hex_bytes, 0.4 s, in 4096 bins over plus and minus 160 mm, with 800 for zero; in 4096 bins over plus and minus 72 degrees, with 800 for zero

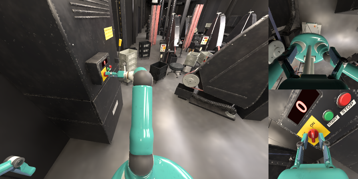R -205 357 627, -99 0 14, 9 73 68, 34. L -234 259 -16, 0 100 0, 14 0 99, 96. Camera 1555, 0 63 77, 100 0 0

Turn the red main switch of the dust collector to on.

80180848D8087F67FD011800800800800800800000
